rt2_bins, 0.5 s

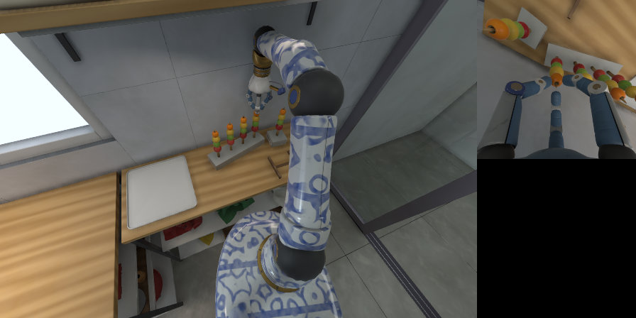R 610 2 223, 1 0 -100, -26 96 0, 23, tips 0 -17 146, 18 9 147, -18 10 147. Base. Camera 13 144 698, 58 -6 -81, -10 -99 0

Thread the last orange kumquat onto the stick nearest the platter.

0 63 122 161 140 117 129 161 128 116 128 136 133 128 120 133 127 128 128 128
